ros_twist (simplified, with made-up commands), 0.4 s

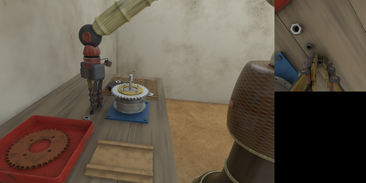R 792 213 24, -1 0 -100, 94 -35 -1, 13. Camera 465 744 356, 23 -89 -40, -96 -28 6

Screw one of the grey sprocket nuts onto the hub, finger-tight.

twist: {linear: {x: -0.007, y: 0.001, z: 0.123}, angular: {x: 0.00, y: 0.00, z: -0.13}}
gripper: {position: 0.009}
